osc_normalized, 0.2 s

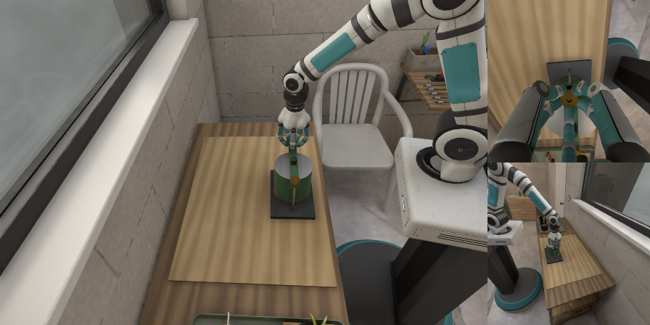R 500 -112 201, 0 0 -100, -68 73 0, 24, tips 0 -19 146, 19 -6 146, 12 17 146, -11 16 146, -18 -6 147. Base. Camera 411 694 903, 23 -67 -70, -96 -27 -6

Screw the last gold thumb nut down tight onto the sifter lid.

[-0.001, 0.003, -0.001, -0.002, -0.001, -0.630, 0.89, 0.000, 0.006, -0.005, -0.014, 0.005, -0.008, -0.003, -0.007, -0.008, 0.004, -0.011, -0.008, 0.010, 0.005, -0.009, 0.000, 0.000, 0.000]
